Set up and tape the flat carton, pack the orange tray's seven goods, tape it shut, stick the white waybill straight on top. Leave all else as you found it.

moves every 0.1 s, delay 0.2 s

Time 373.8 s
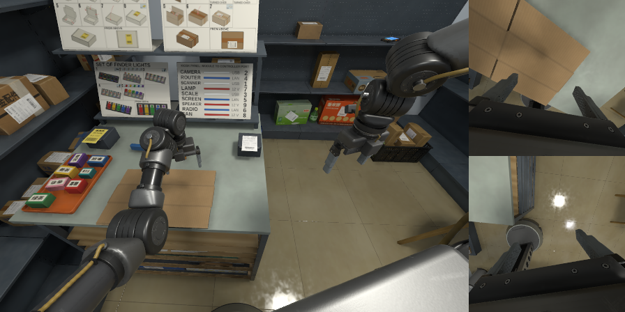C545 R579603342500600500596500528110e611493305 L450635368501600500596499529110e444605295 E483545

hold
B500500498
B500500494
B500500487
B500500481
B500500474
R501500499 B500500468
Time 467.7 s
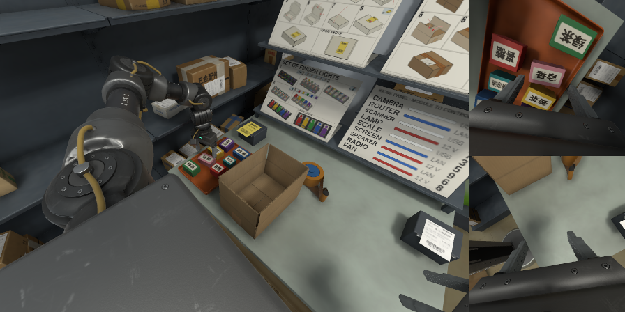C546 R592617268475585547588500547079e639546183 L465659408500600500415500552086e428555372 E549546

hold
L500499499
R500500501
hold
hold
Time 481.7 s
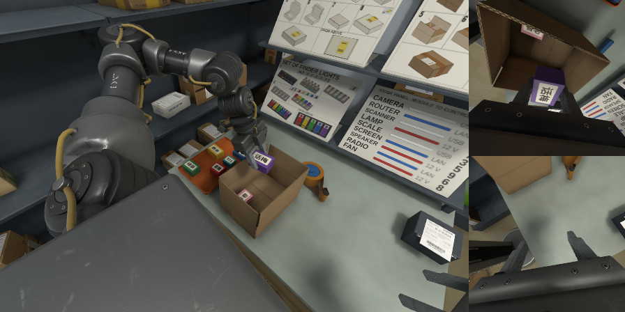C546 R592617269475585547588500547079e639545184 L520614347537592489566483573049e437537374 E549546

L498553483494505507500
L497561493491502508500e524528506
L497565498492500508500
L497564499494500506500
L497563499
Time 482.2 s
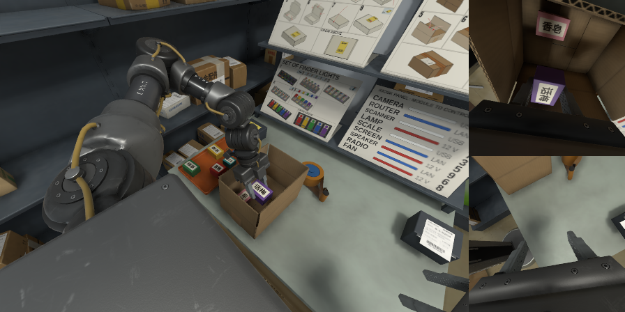C546 R592617268475585547588500547079e639545183 L519640337526594477574496567049e451548377 E549546

L498558500
L499545501
L500531501500500500510e507517499
L500515500e506508499
L500505500e503501500
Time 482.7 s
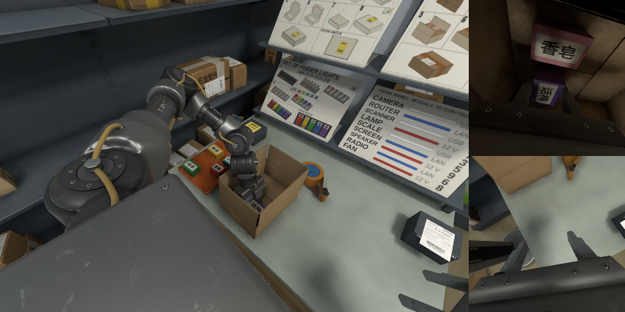C546 R592617268475585547588500547079e639545183 L519666337523594474574500567049e457564377 E549546

L500500500
hold
hold
L500474500
L500448500
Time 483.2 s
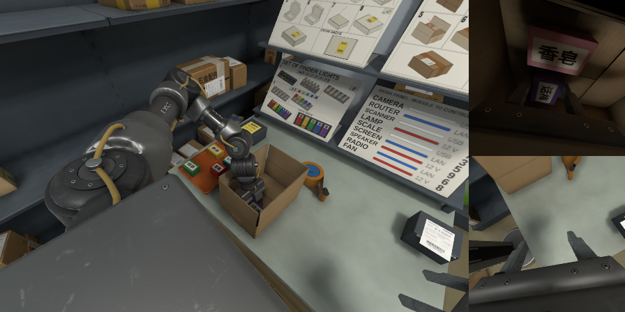C546 R592617269475585547588500547079e639545184 L519667338523594474574500567059e458564377 E549546

L501432500502499498500
L501433500503500497500e482461499
L502433501507500493500e479461497
L502435504509499491500
L501440511508491493500
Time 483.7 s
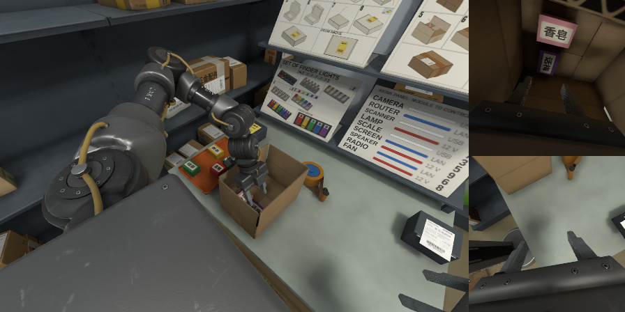C546 R592617269475585547588500547079e639545184 L519638338528594479574493567059e449547377 E549546

L498448521504480497503
L494463535499466502500
L489478545494455506500e486484493
L486489550492449508500
L484494552492447508500
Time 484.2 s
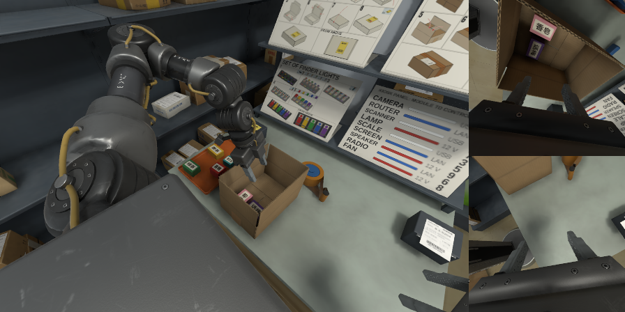C546 R592617269475585547588500547079e639545184 L517616350534594496541488591062e438536374 E549546

L481500550493448507500
L478504550494447506503
L476509549496447505500e498501500
L474513549498447505500e503502501
L473517548500447505500e505503502
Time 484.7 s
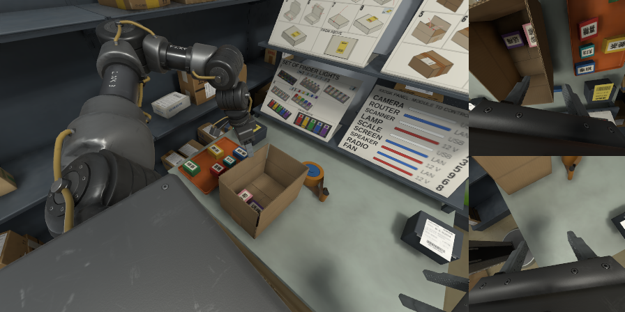C546 R592617269475585547588500547079e639545184 L508616375521597510454501589065e435535373 E549546

L472521547501448504500e507508503
L470525546502448503500e506508503
L467529545504448502503
L465533545506447502500
L465536543507448502505
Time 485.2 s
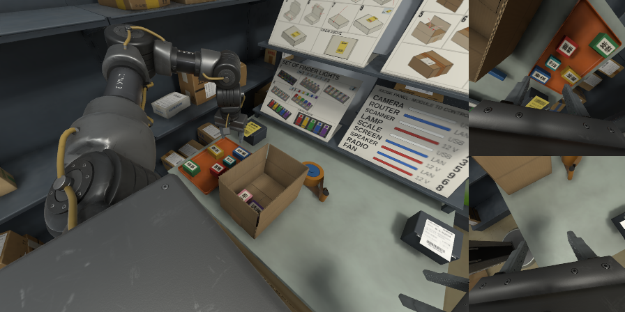C546 R592617269475585547588500547079e639545184 L493627399501598520402497518065e437539374 E549546

L465540541509450502500
L466543537510453501500
L473550529509463501500
L481551519507476501500
L490536509504488501500
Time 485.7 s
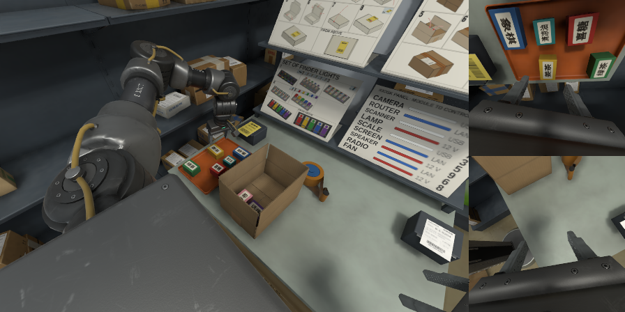C546 R592617269475585547588500547079e639545184 L477647417480595524420498440070e445550377 E549546

L496515503
L500502500
hold
hold
L501512500500501500500
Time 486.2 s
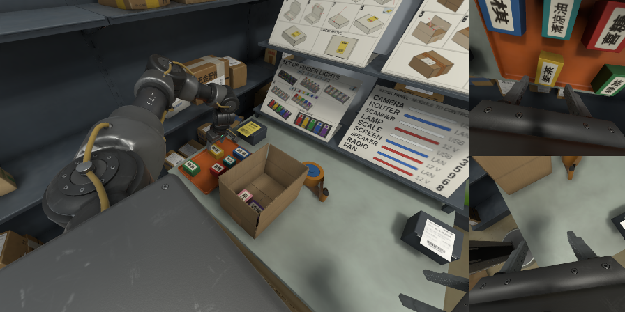C546 R592617269475585547588500547079e639545184 L475657420477594525426500432070e449556377 E549546

L503524500
L503531499500501500500
L502528499
L500518499
hold
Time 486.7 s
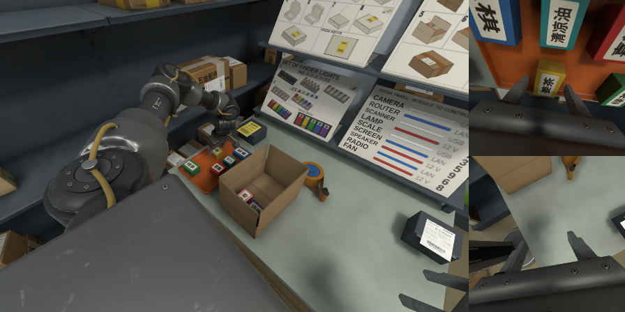C546 R592617269475585547588500547079e639545183 L476667420477594525426499433070e453562377 E549546

hold
L500499500501500500468
hold
hold
hold
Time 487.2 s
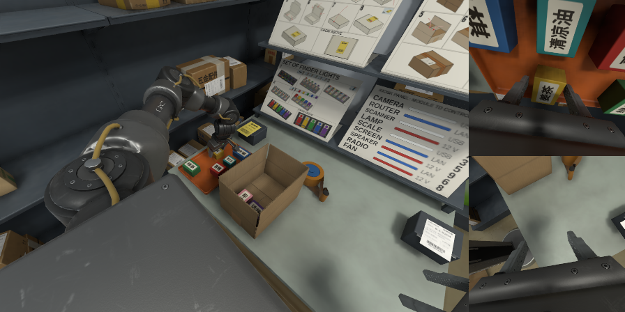C546 R592617269475585547588500547079e639545184 L476669420477594526426500433059e453563377 E549546

hold
hold
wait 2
L500480500
L501460498500501500500
L508447493500505499500
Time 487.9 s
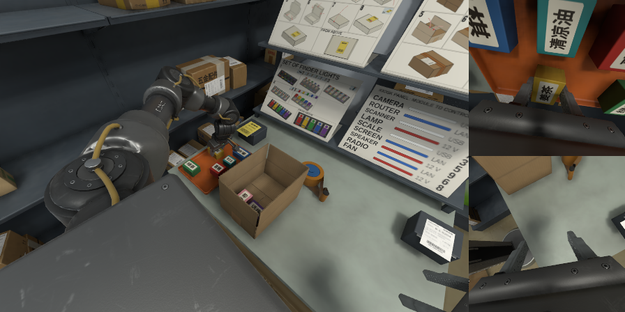C546 R592617268475585547588500547079e639545183 L476667419477594526426500433048e453562377 E549546

L514448486499510500500
L523449479499516500500
L529452475500520501500
L533454471500523501500
L536455469500525501500e504469498
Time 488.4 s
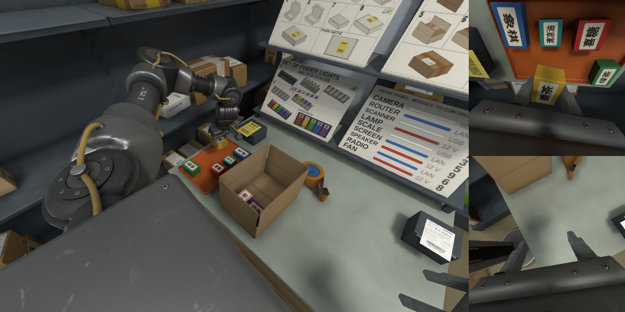C546 R592617269475585547588500547079e639545184 L484641412483594530414501449048e445548376 E549546

L538458467499526500500e510468498
L539461465499526500500e514465497
L541465463499528500500e517467496
L542469461499530500500e518473496
L545475459499531500500e522478496
